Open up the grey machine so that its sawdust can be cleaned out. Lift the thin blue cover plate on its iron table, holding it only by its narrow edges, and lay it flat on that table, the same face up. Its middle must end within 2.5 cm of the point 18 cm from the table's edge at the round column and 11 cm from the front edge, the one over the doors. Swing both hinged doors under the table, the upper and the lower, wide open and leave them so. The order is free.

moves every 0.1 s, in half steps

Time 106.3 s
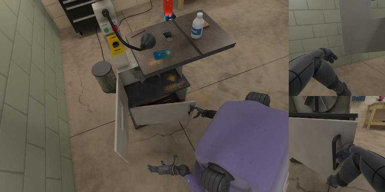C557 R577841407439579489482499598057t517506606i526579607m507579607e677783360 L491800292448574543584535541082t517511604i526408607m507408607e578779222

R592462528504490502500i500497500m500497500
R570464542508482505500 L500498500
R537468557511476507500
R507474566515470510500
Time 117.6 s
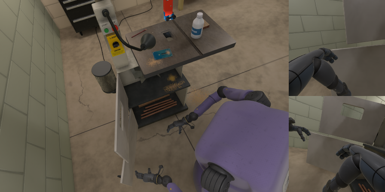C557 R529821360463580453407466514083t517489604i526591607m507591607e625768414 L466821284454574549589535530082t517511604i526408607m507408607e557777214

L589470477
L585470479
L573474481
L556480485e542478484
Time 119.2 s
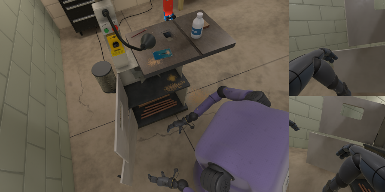C557 R529821360463580453407466514083t517489604i526592607m507591607e625768414 L490813278454574548588536530082t517511604i526408607m507408607e575769206

hold
hold
hold
hold
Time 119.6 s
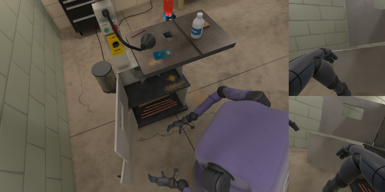C557 R529821360463580453407466514083t517489604i526592607m507592607e625768414 L490813278454574548588536530082t517511604i526408607m507408607e575769206

hold
hold
hold
hold
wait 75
done
